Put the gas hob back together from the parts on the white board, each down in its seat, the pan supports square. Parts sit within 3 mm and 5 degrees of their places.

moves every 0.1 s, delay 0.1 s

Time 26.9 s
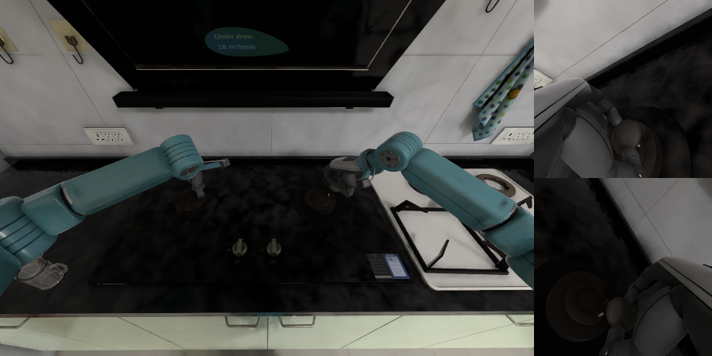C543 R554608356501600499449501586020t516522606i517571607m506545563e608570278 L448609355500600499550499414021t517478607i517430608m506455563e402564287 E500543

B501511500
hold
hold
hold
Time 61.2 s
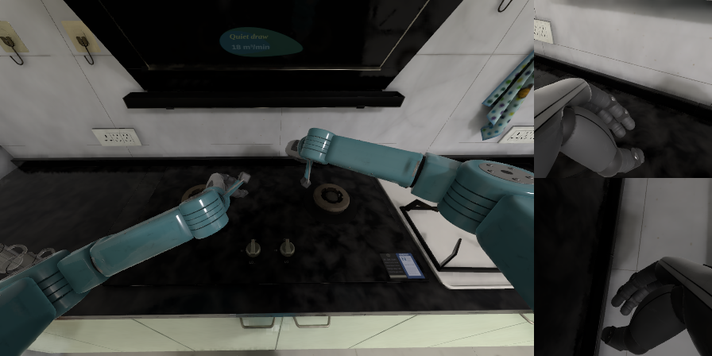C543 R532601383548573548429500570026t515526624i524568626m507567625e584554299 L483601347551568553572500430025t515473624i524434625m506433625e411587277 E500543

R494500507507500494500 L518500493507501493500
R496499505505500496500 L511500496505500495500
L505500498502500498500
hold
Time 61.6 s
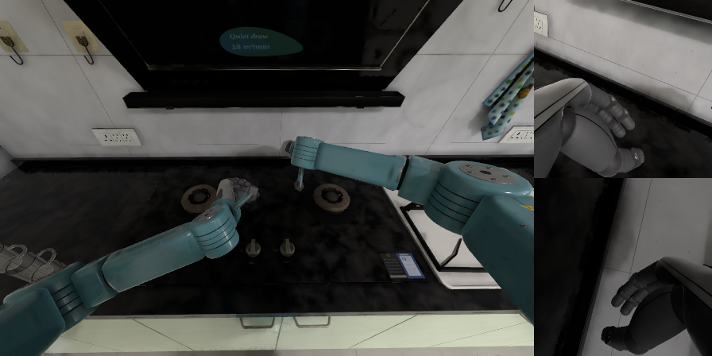C543 R530600386554564555429499570026t515526624i524568626m507567625e579556300 L490600345557557559571500430025t515473624i524434625m506433625e415592274 E500543

hold
hold
B499498500
B498492500
B495485500
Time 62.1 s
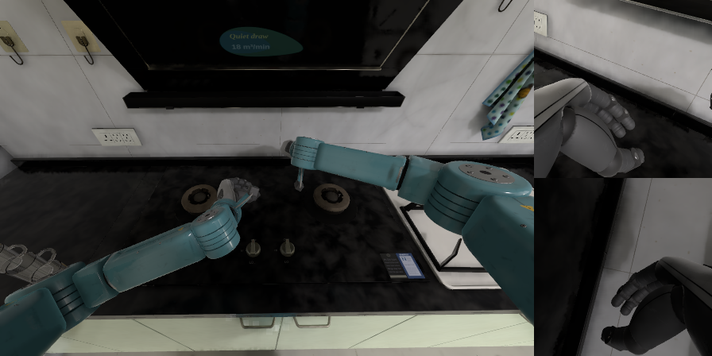C543 R530600386554564555429500570026t515526624i524568626m507567625e580556299 L490600345557557559571500430025t515473624i524434625m506433625e416592274 E500543

B492477500
B490470500
B488463500
B485457500
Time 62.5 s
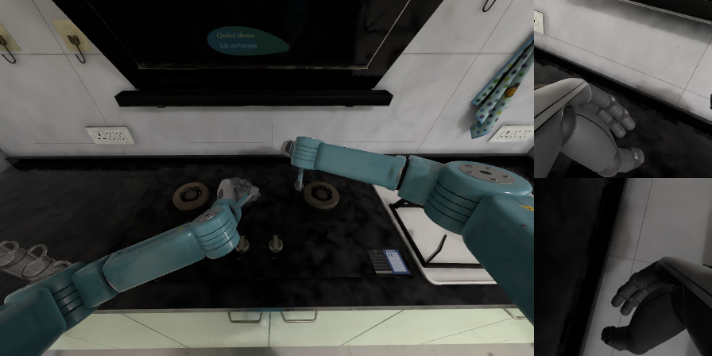C543 R530600386554564555429500570026t515526624i524568626m507567625e579556300 L490600345557557558571500430025t515473624i524434625m506433625e415592274 E500543

B483452500
B482447500
B481443500
B480440500
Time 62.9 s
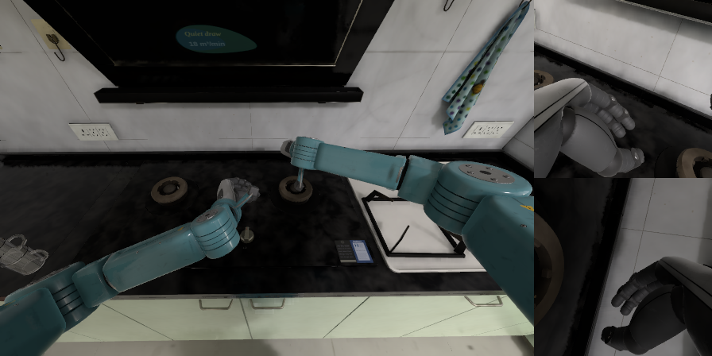C543 R530600386554564555429499570026t515526624i524568626m507567625e582556298 L490600345557557559571500430025t515473624i524434625m506433625e418592273 E500543

B479437500
B478436500
B478435500
B478436500
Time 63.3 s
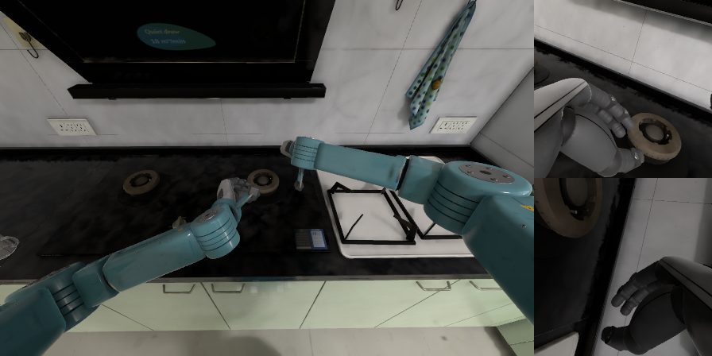C543 R530600386553564555429499570026t515526624i524568626m507567625e582556298 L490600345557557559571500430025t515473624i524434625m506433625e419592273 E500543

B479437501
B480439501
B480443500
B481447500
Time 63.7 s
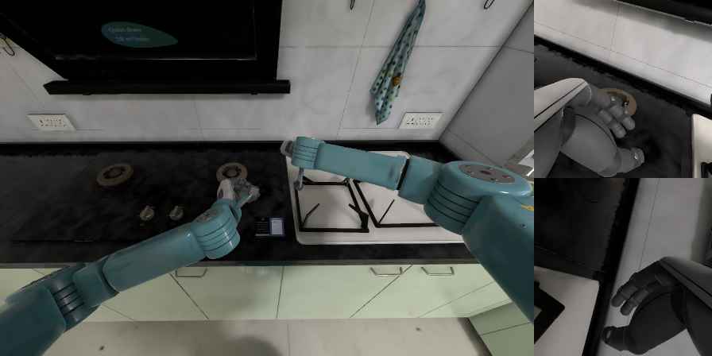C543 R530600386553564555429499570026t515526624i524568626m507567625e582556298 L490600345557557559571500430025t515473624i524434625m506433625e418592273 E500543

B483452500
B486457500
B488463500
B490469500
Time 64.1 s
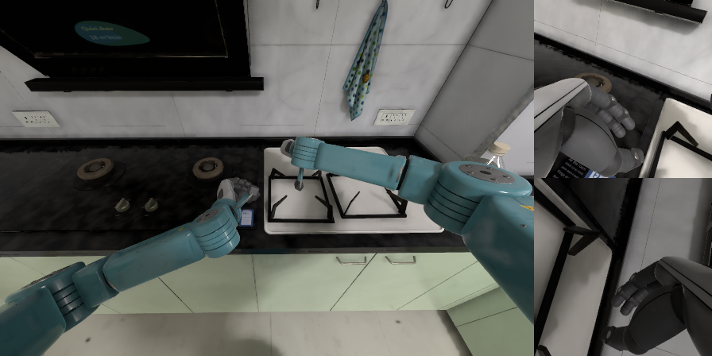C543 R530600386553564555428499570026t515526624i524568626m507567625e580556299 L490600345557557559571500430025t515473624i524434625m506433625e417592273 E500543

B492477500
B495484500
B497492500
hold
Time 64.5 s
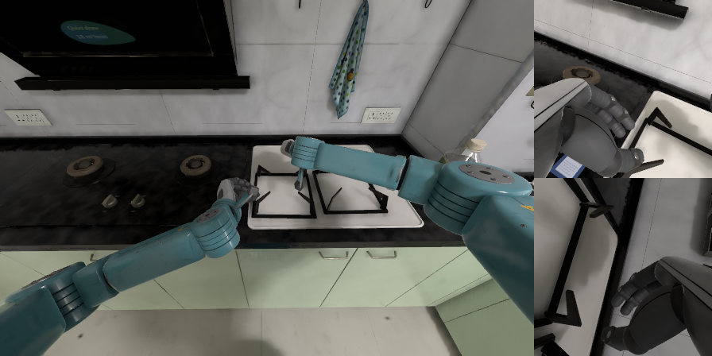C543 R530600386553564555428499570026t515526624i524568626m507567625e579556300 L490600345557557559571501430025t515473624i524434625m506433625e415592274 E500543

hold
hold
hold
hold
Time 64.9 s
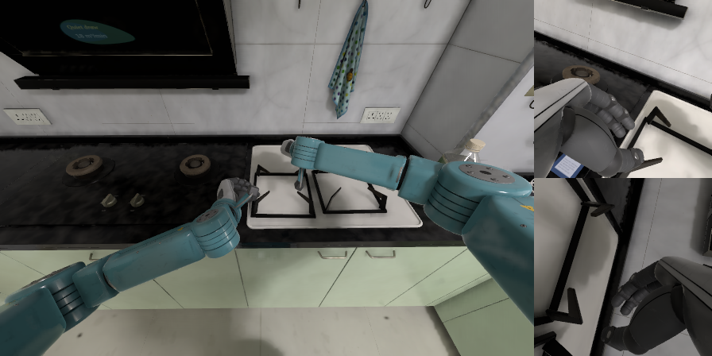C543 R530600386553564555429499570026t515526624i524568626m507567625e579556299 L490600345557557559571500430025t515473624i524434625m506433625e415592274 E500543

hold
R505510499 L504510500
R509520499500501500500 L508520500500501500500
R509525499 L507523500
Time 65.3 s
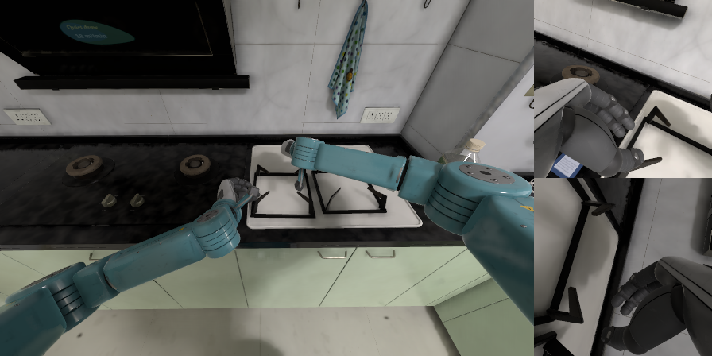C543 R532603386553564555429499570026t515526624i524568626m507567625e580558299 L491603345557558558571500430025t515473624i524434625m506433625e416594273 E500543

R505522500 L503521500
R502519500 L501519500e500503496
R500515500 L501515500
R500510500 L500508500
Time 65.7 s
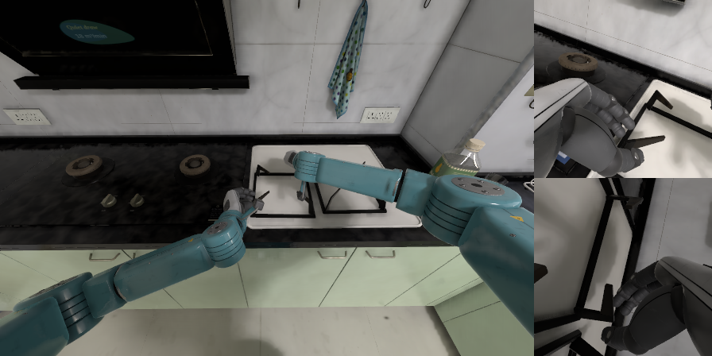C543 R533612386554564555429500571026t515526624i524568626m507567625e579562298 L493612345558557558571500429025t515473624i524434625m506433625e417596271 E500543

hold
hold
hold
Rt500505500i500493499m500495500 Lt500495500i500505500m500504500
hold
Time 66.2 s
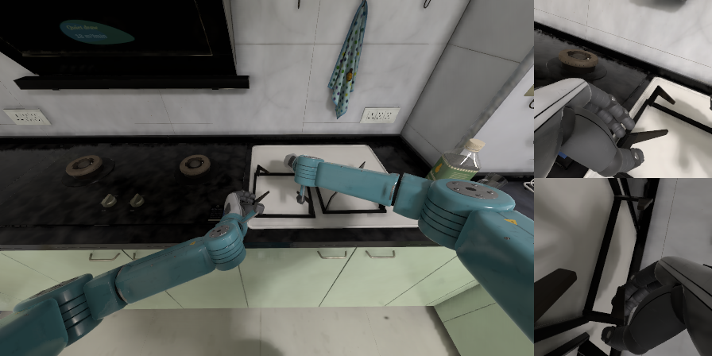C543 R533613386554564555429499571024t515527624i524567626m507566625e578563298 L493613345558557558571500429024t515473624i524434625m506434625e417596270 E500543

Rt500505500m500495500 Lt500495500i500505500
Rt500504500i500495500m500495500 Lt500496500i500505500m500504500
Rt500504500i500496500m500495500 Lt500496500i500505500m500504500
Rt499504500i500496500m500495500 Lt500496500i500505500
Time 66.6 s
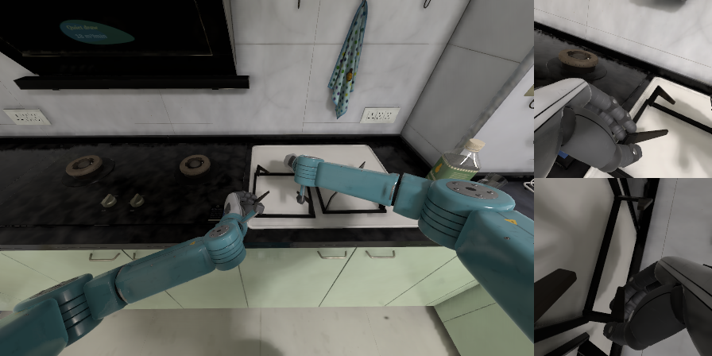C543 R533613386554564555429499571011t516533624i524559625m507559625e578563298 L493613345558557558571500429012t515467624i524441625m506439625e417596270 E500543

Rt499505500i500495500m500495500 Lt500496500i500505500m500504500
Rt500505500i500496500m500495500 Lt500496500i500505500m500504500
Rt500505500i500495500m500495500 Lt500496500i500503500m500504500
Rt500505500i500495500m500499500 Lt500496500i500500499m500504500
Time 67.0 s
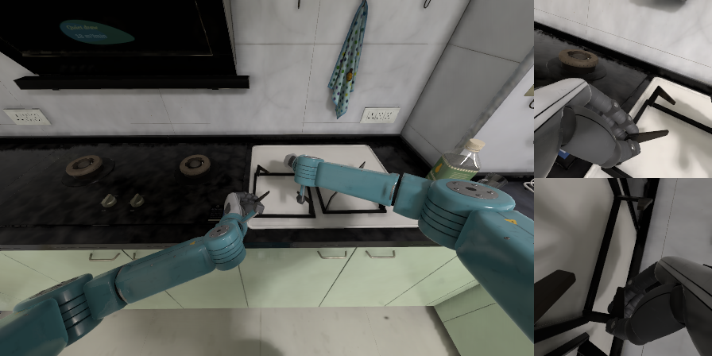C543 R533613386554564555429499571003t515537625i524555625m507555626e578563298 L492613345558557558571500429004t515463624i524445626m506443625e417596270 E500543

Rt500503499i500499500m500498499 L500501500t500501500m500504500
Rt501508497i499498499m499496498 Lt500501500m500504501
Rt501512495i498495497m499494497 Lt500496499i499503500m500501500
Rt502513495 L500500500t501489497i499505499m500502498
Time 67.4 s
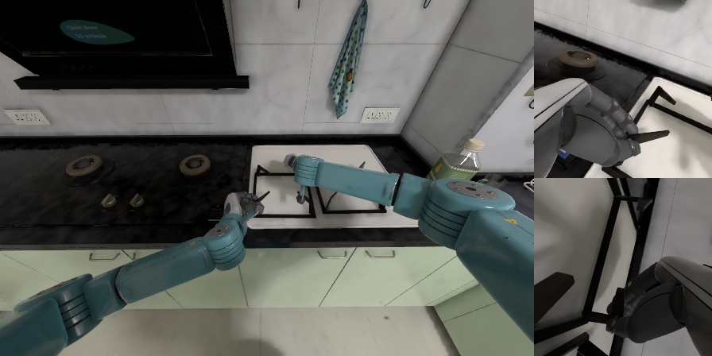C543 R534613386554564555429499571000t515538624i524554626m506554626e578563298 L492613345558557558571500429003t515463625i524445625m507446626e417596270 E500543

Rt502513496i498494498m499493497 Lt501485495i498507498m499503497
Lm499505497
Li499507498
Rm500493497 Li499507498
R500496500 L500496500
R500488500 L500488500
